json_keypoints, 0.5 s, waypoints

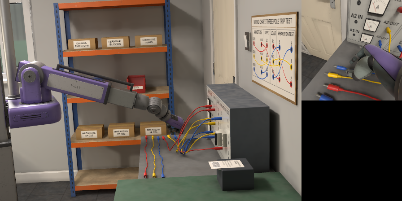R 723 -78 842, 14 48 -86, 94 -33 -3, 5, tips 15 30 122, 15 65 123, 7 36 87, -8 32 78, -18 32 71. Base. Camera -71 -1974 1391, 32 93 -18, 94 -34 -5
{"arm": {"points": [705.8, -135.8, 946.0, 711.2, -73.6, 842.8, 734.7, -81.9, 842.0], "thumb": [14.7, 30.5, 121.9], "index": [15.4, 64.7, 122.6], "middle": [6.6, 36.1, 86.9], "ring": [-8.4, 31.7, 78.3], "little": [-18.4, 31.9, 70.7]}, "base": [0.0, 0.0, 0.000]}

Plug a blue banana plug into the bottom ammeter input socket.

{"arm": {"points": [716.3, -122.9, 937.0, 715.5, -60.1, 833.9, 739.7, -66.2, 833.0], "thumb": [14.8, 30.4, 121.6], "index": [15.2, 64.9, 122.7], "middle": [6.1, 36.3, 86.8], "ring": [-8.5, 31.4, 77.7], "little": [-18.2, 32.0, 71.1]}}
